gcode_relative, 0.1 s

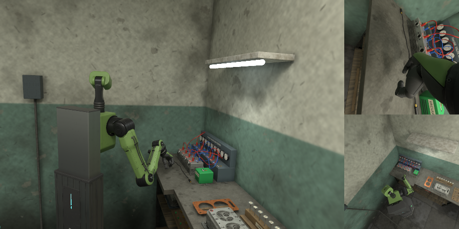R 448 -304 841, -12 -37 -92, 99 -3 -12, 14, tips 17 27 106, 17 68 107, 6 44 74, -10 41 66. Base. Camera -983 -956 1513, 90 41 -16, 42 -91 5

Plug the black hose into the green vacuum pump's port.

G91 G1 X-5.2 Y-27.5 Z2.2 A-1.5 B-0.4 C-5.7 S14.3
